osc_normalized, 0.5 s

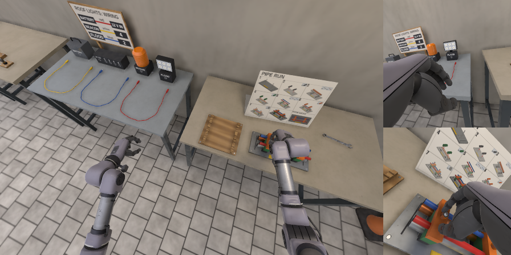R 520 -451 101, 1 0 -100, 92 -39 1, 11, tips 15 30 124, 22 70 127, 5 44 74, -11 40 66, -27 37 59. L 476 274 154, 34 -41 -84, -94 -15 -31, 26, tips 15 -26 124, 22 -67 125, 5 -68 125, -11 -40 66, -27 -37 60. Base. Head 0 63. Camera 224 0 853, 46 0 -89, 0 -100 0

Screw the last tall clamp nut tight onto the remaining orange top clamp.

[0.032, -0.091, -0.002, 0.000, 0.000, 0.000, 0.87, 0.000, 0.000, 0.000, 0.000, -0.031, -0.011, 0.000, 0.000, 0.000, 0.000, 0.000, 0.000, 0.000, 0.000, 0.000, 0.000, 0.000, 0.000, 0.000, 0.000, 0.000, 0.45, 0.000, 0.000, 0.000, 0.000, 0.000, 0.000, 0.000, 0.000, 0.000, 0.000, 0.000, 0.000, 0.000, 0.000, 0.000, 0.000, -0.001, -0.001, 0.000, 0.000]
